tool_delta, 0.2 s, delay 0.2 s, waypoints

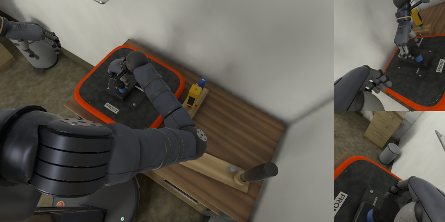R -152 729 478, 1 100 0, -78 1 63, 56, tips 15 11 124, 24 82 126, 6 82 126, -10 40 66, -22 40 58. L -402 602 505, 9 99 4, -92 10 -37, 61, tips 15 -9 125, 21 -85 126, 4 -85 125, -12 -86 122, -27 -88 109. Base. Camera 902, 5 90 43, 100 -6 0

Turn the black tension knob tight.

R499501499499500447501t499500500i500500500m500500500r500500500l501499501 L499500500500501499500t500500500i500499500m500500500r500500500l500499500 B500500500
